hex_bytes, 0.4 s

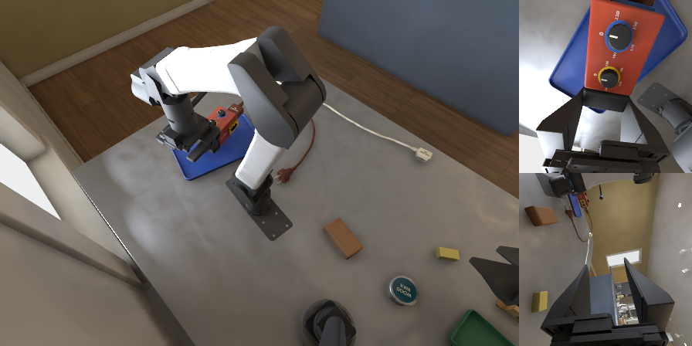R 371 453 118, -60 -1 80, 1 -100 0, 60. L -139 562 453, 2 100 4, 84 1 -55, 61. Camera 631, 0 85 53, 100 0 0

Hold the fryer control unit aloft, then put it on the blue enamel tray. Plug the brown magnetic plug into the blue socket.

8008008008008008003347F57E182B8337F87F6526
